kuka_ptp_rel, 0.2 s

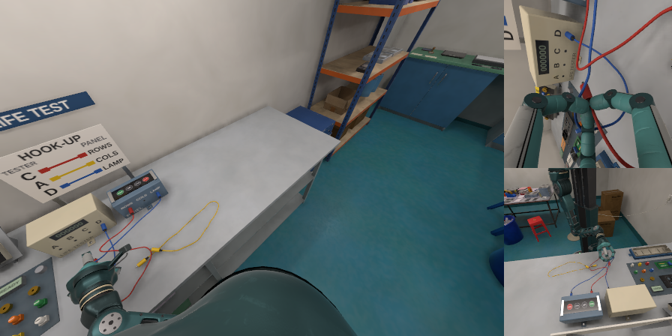R joints -98 6 113 117 50 72, 139 514 94, 26 76 -60, -59 -37 -72, 2, tips 0 -7 134, 11 6 138, -7 4 135. Torso joints 588. Base. Camera 108 15 682, 66 12 -74, 18 -98 0

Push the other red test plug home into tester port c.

PTP_REL {A1 -1.75, A2 -3.66, A3 4.16, A4 1.01, A5 0.13, A6 2.36}
GRIP(0.0)
